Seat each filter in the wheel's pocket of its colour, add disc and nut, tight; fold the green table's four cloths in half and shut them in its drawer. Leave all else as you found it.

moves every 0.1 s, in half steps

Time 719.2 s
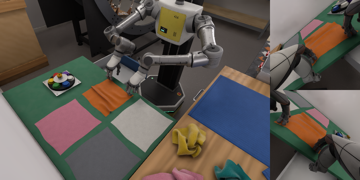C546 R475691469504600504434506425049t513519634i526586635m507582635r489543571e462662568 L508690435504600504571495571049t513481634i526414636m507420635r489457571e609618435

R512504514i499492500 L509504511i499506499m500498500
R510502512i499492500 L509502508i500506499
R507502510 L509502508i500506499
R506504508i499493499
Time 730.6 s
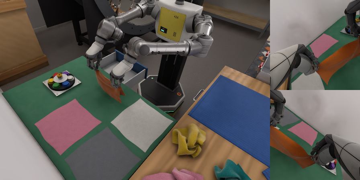C546 R450654445499600499432499427000t518546633i526560636m506559634r488547560e463633549 L485654410499600499573501568000t518453633i526440636m507442634r489453560e591605441

Rt501510496 Lt500491496
Rt501510496 Lt500491497m500505498
Rt501510496 Lt500491497
Rt501510496 Lt500491497
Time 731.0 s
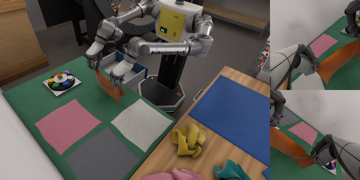C546 R450654445499600499432499427000t518546633i526560636m506558634r488547560e463633549 L485654410499600499573501568000t518453633i526440635m507442634r489453560e591605441

Rt501510496 Lt500490496
Rt501510496 Lt500490496
Rt501510496 Lt500490496
Rt501510496 Lt500491496
Rt501510496 Lt500491496
Rt501510496 Lt500490497
Rt501510496 Lt500490497
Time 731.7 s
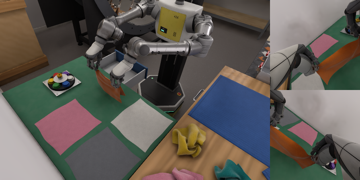C546 R450654445499600499432499427000t518546633i526560635m506558634r488547560e463633549 L485654410499600499573501568000t518454633i526440635m507443634r489453560e591605441

Rt501510496 Lt500490497
Rt501510496 Lt500490496i498509497
Rt501510496 Lt501490496
Rt501510496 Lt501490496
